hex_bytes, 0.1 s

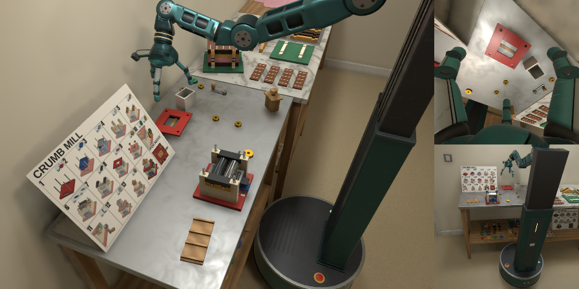R -181 644 988, 0 100 0, 30 0 95, 148, tips 0 -84 152, 73 42 152, -73 42 152. Base. Camera 1700, 0 69 72, 100 0 0

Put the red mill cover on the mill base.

7FC7FF865800800800000800800800800800800800800800800800800
